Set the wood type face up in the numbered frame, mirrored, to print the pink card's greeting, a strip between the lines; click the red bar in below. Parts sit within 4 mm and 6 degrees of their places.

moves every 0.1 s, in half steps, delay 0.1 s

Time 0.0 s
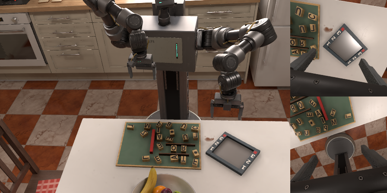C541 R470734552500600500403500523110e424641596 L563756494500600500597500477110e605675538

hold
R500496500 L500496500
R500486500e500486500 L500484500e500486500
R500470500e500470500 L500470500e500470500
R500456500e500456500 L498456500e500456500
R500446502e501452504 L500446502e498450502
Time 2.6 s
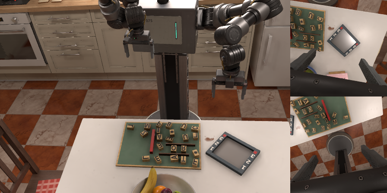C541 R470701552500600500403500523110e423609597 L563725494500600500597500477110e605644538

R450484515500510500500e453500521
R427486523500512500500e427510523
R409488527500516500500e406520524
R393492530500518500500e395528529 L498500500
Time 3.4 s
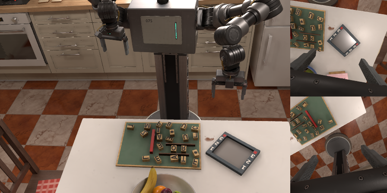C541 R436698562501600500410501543110e388618611 L563725494500600500597500477110e605644538

R399510529500518502500e437530550
R416512522500514502500e452524543
R436514519502512502500
R457514512
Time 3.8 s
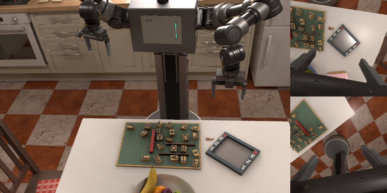C541 R417700568501600500415501553110e377624619 L563725494500600500597500477110e605644538

R477512505500504502500
R490508501
hold
hold
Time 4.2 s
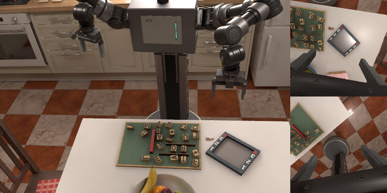C541 R412702569500600500417500555110e375625620 L563725494500600500597500477110e605644538

hold
B500500495
B500500482
R498500502 L498500500 B500500464
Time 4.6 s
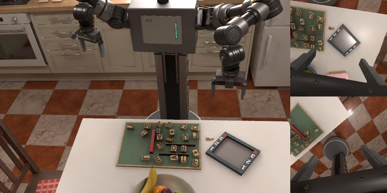C541 R411702571500600500417500557110e375625623 L561725493500600500597500475110e603644536

L494498501 B500500447
L492498501 B500500437
R494500503500502498500 B500500435
R498500502 B500500440
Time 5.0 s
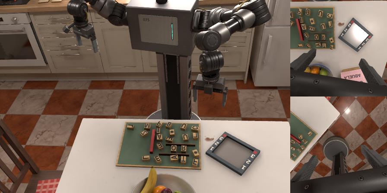C541 R400702588500600500428500570110e373626645 L534725486500600500591500459110e584644521

R502498502500500500500 B500500452
R506498499 B500500469
hold
R503500495 L506500499
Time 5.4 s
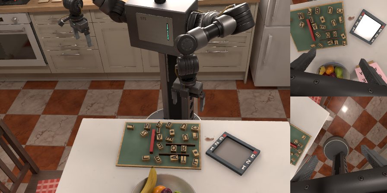C541 R396702599500600500436500576110e374626659 L518725484500600500587500450110e571644514

hold
hold
hold
hold
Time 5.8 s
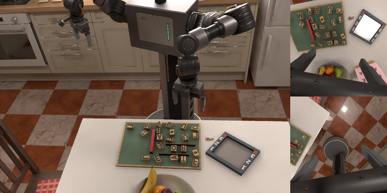C541 R396702598500600500435500576110e374626658 L520725484500600500587500451110e572644514

L500506500500502500460
L502516500500506500460
L506536499500514500460
L508554497500520500460
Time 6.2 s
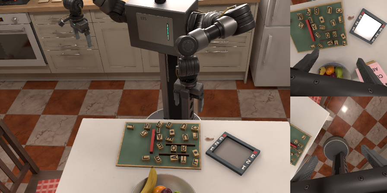C541 R396702598500600500435500576110e374626658 L520728484500600500585500447082e572645514

L510580497500528500460
L510602497500536500500
L512618496500542500500
L514628496500546500500e509590466
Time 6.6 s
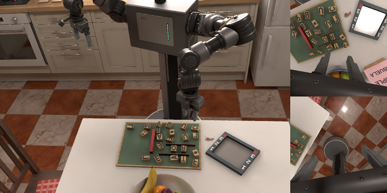C541 R396702598500600500435500576110e374626658 L522747483501600500570500428042e573656508

L514634496500548500500e507602467
L514634496500546502500e510608472
L513626494498544502500e505592481
L511616494498540500500e502586486
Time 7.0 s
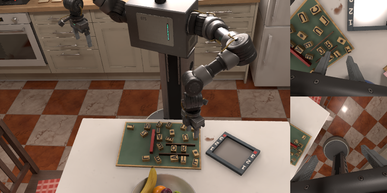C541 R396702598500600500435500576110e374626658 L524774482500600501543501410042e574676503

L510598497498534500500e499574490
L508578499500526500500
L506552499500516500500
L502530500498510500500
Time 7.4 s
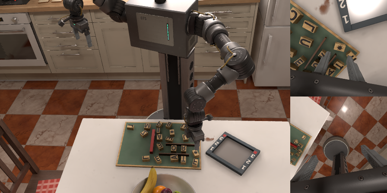C541 R396702598500600500435500576110e374625658 L526790482501600501525501403042e573688501

L500512500
L500504500
hold
hold
hold
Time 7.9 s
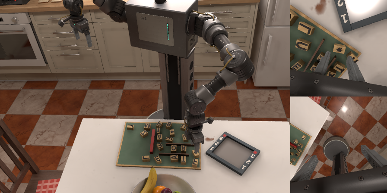C541 R396702598500600500435500576110e374625658 L526792482500600500523500403042e573689501

L506514501
L510530501
L508538501502498500500
L502536498
L500530500
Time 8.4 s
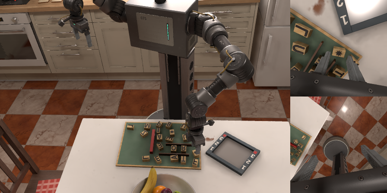C541 R396702598500600500435500576110e374625658 L527798482500600501524500403042e572693501

L500524500
L500520500
L500516500
L500510500
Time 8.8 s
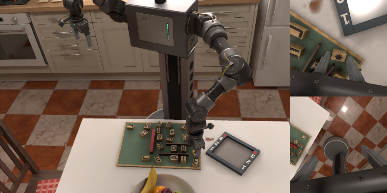C541 R396702598500600500435500576110e374625658 L527803482500600501524500403042e572696501

hold
L500500500
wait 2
L500500500500500500489
hold
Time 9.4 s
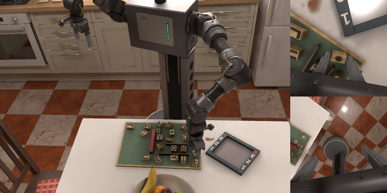C541 R396702598500600500435500576110e374625658 L527804482500600500524500403042e571697501

hold
hold
hold
hold
L500494500500500500494
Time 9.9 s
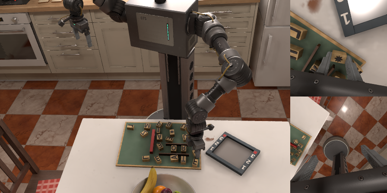C541 R396702598500600500435500576110e374625658 L527804482501600501524500403035e571697501

L500484500
L500474500
L500466502
L502462502500504500500
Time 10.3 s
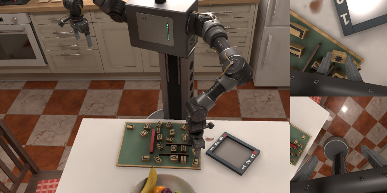C541 R396702598500600500435500576110e374625658 L527799482500600500524500403035e573694501

L506460501500508500500e514470502
L518468501500520500500e521474505
L531478502500534500500e533484507
L547488503500552500500e548494511
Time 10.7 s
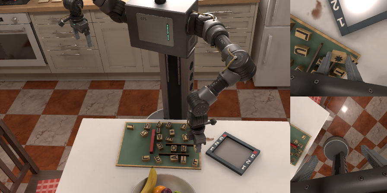C541 R396702598500600500435500576110e374626658 L531793482500600500511500401035e577689502

L561496505500568500500e557496516
L572502508500578500500e564504521
L574506507500582500500e568512524
L568510506500576500500e564520523
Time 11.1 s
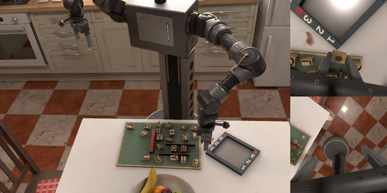C541 R396702598500600500435500576110e374626658 L544793483500600500461500408035e590690506

L557516506500564500500e550520521
L541518502500546500500
L524518500500528500500
L512514500500516498500
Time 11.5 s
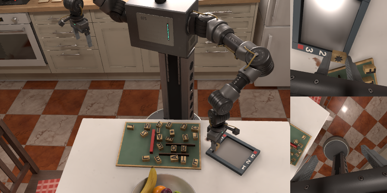C541 R396702598500600500435500576110e374625658 L553796484500600500432500427035e597693509

hold
L500502500500502500500
hold
hold
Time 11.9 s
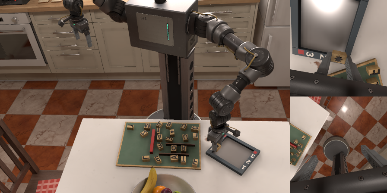C541 R396702598500600500435500576110e374625658 L553797484500600500430500429035e597693509

L500510502
L500522502
L500530500
L498528498
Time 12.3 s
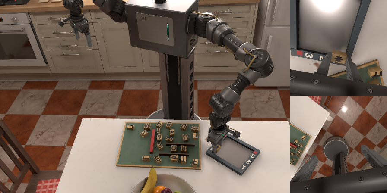C541 R396702598500600500435500576110e374625658 L553801484500600500430500429035e596695509

L496522501
L496516503
L496508501
L498504500
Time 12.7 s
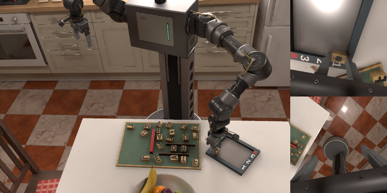C541 R396702598500600500435500576110e374625658 L553804484500600500430500429035e594697508

L498502500
hold
hold
L500502502500500500510
L500502502500500500506
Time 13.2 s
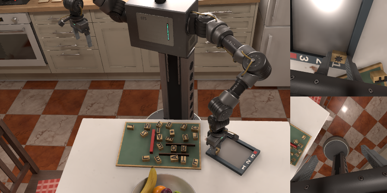C541 R396702598500600500435500576110e374625658 L553805484500600500430500429041e594698508

hold
hold
L500492500
L500480500
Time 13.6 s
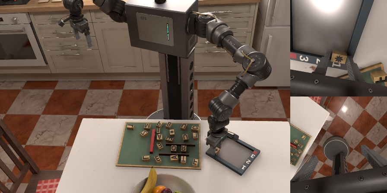C541 R396702598500600500435500576110e374625658 L553804484501600500430500429041e594697508

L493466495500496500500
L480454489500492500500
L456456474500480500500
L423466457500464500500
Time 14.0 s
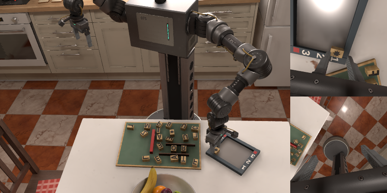C541 R396702598500600500435500576110e374625658 L549797482500600500434500425041e593694507

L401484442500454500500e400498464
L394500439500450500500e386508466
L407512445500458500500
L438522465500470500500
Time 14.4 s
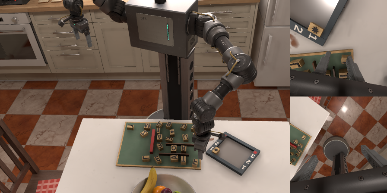C541 R396702598500600500435500576110e374625658 L529795470500600500461501408041e572695501

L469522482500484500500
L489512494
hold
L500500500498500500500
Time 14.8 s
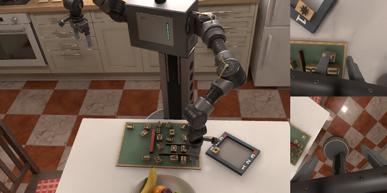C541 R396702598500600500435500576110e374625658 L525798468500600501468501405041e566698500

hold
hold
L494498527500498500500
L489498552500494500500
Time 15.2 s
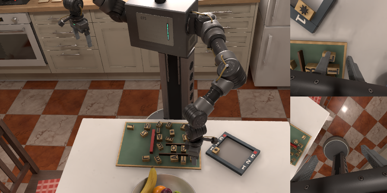C541 R396702598500600500435500576110e374625658 L524798470500600500469500405041e567698500

L490498544
L497500519
hold
L500502500
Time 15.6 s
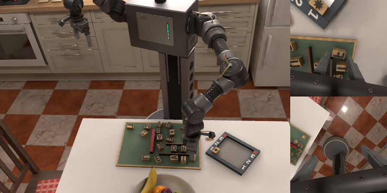C541 R396702598500600500435500576110e374625658 L523798475500600500471500404041e569698501

hold
L500506500
L500520500500498500500
L500528500
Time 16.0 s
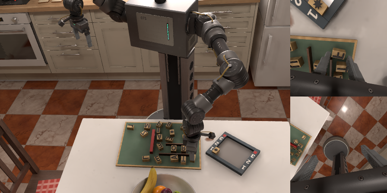C541 R396702598500600500435500576110e374625658 L523800475500600500471500404041e569699501

L500526500
L500516498
hold
hold
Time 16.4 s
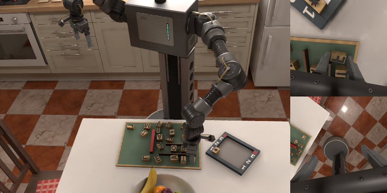C541 R396702598500600500435500576110e374625658 L523804475500600500472500404041e568702501

hold
hold
L500500500500500500490
hold
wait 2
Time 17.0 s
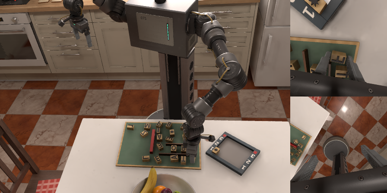C541 R396702598500600500435500576110e374625658 L523804475500600500472500404035e568702501

L500498502
L500490500500500500493
L500478500500500500504
L500468500
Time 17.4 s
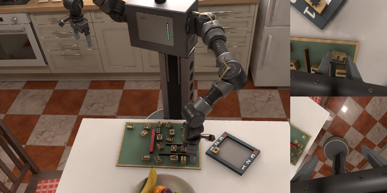C541 R396702598500600500435500576110e374625658 L523802475500600500472500404035e568701501

L500464500
L506462501500502500500e512470500
L514462502500506500500
L531468506500514500500
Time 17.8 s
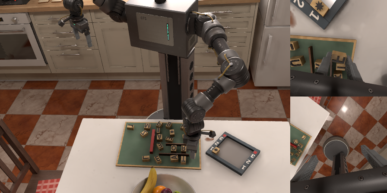C541 R396702598500600500435500576110e374626658 L524795475500600500470500405035e571695501

L550480509502520500500
L574492511502528500500
L591496511500536500500
L599504512500540500500
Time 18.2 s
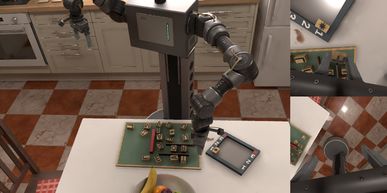C541 R396702598500600500435500576110e374626658 L538792477500600500453500412035e583693504

L595510512500538500500
L580514510500532500500
L564518509500526500500
L543520506500518500500
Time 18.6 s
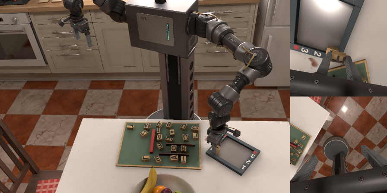C541 R396702598500600500435500576110e374626658 L554794479500600500433500425035e597693509

L525520504500510500500
L510512503
L502506502500502500500
L500500500
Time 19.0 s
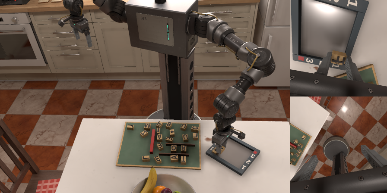C541 R396702598500600500435500576110e374626658 L558797480500600500430500429035e599694510

hold
hold
L500510500e493500495
L500522500e489504494
L498528500
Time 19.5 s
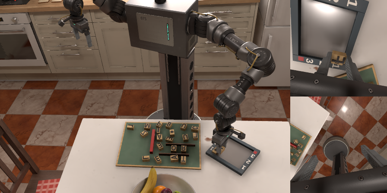C541 R396702598500600500435500576110e374626658 L558798480500600500430500429035e598695510

L498528500
L496522501
L496516501
L496508501
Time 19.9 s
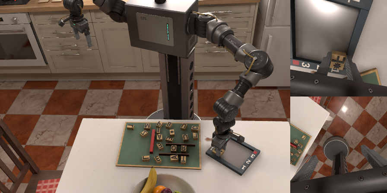C541 R396702598500600500435500576110e374625658 L557804480500600500430500429035e596697509

L496504501
L498502500
hold
hold
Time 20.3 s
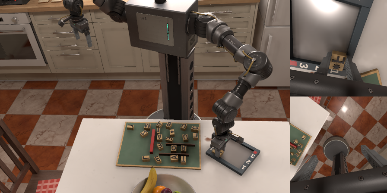C541 R396702598500600500435500576110e374625658 L557805480500600500430500429035e595697509

L500500500500500500510
L500500500500500500506
hold
hold
L500494502
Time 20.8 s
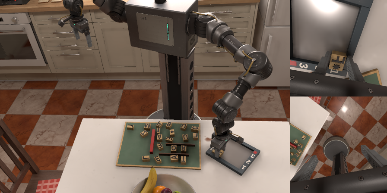C541 R396702598500600500435500576110e374625658 L557805480500600500430500429041e595697509

L500482502
L496470501500502500500
L490464503500506500500
L475468510500514500500
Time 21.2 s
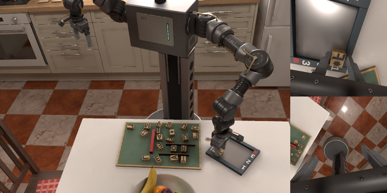C541 R396702598500600500435500576110e374625658 L556800480500600500429500430041e597695509

L458476520500524500500
L433482528500538500500
L415486539500550500500
L397488545500558500500e429486472
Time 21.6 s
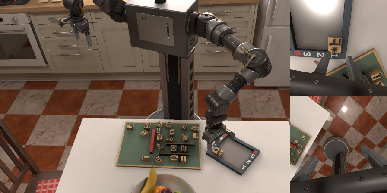C541 R396702598500600500435500576110e374625658 L544796485500600500414500449041e591693506

L386490551500566500500
L382494552500570500500
L381500554502570500500
L384504551502566500500
